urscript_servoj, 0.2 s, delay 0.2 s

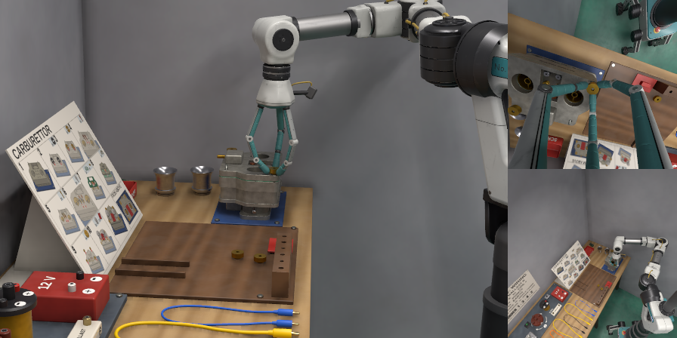R joints 84 127 -88 115 -88 84 124, 177 -573 120, 0 0 -100, 71 70 0, 18, tips 0 -16 199, 15 8 200, -12 8 199. Torso joints 391. Base. Camera 1109 967 644, -48 -83 -28, -87 49 2
servoj([1.4636, 2.2114, -1.5444, 2.0116, -1.5411, 1.4679, 2.1622])
rq_move(228)
set_thumb([0.000, -0.016, 0.199])
set_index([0.015, 0.008, 0.200])
set_middle([-0.012, 0.008, 0.199])
set_torso([0.391])
set_base([0.000, 0.000, 0.0000])

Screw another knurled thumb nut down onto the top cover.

servoj([1.4671, 2.2095, -1.5476, 2.0112, -1.5430, 1.4709, 2.9074])
rq_move(248)
set_thumb([0.000, -0.014, 0.198])
set_index([0.012, 0.006, 0.199])
set_middle([-0.010, 0.007, 0.198])
set_torso([0.393])
